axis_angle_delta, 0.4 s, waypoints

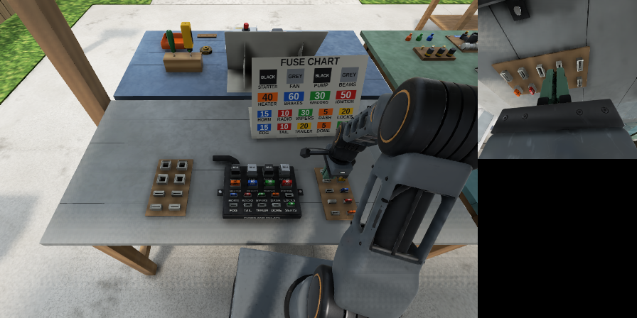R 457 -64 61, 1 0 -100, 99 14 1, 4. Base. Head 8 54. Camera 13 176 703, 58 8 -81, 14 -99 0

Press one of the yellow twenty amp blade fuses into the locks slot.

position: -4.5 6.6 3.4; rotation: 0.58 0.81 -0.01 0.1; gripper: 0.0
base: 0.0 0.0 0.0
head: -0.1 0.0
